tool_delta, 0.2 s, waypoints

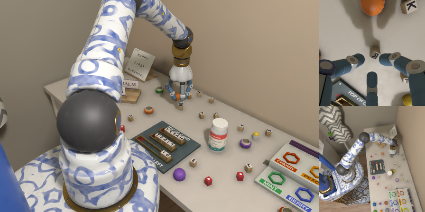R 83 572 895, 1 100 0, 91 -1 -41, 27, tips 0 -22 147, 19 11 147, -19 11 147. Base. Camera 1361, 0 56 83, 100 0 0

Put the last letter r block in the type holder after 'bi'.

R504500516500500499504t500498500i502501500m498501500
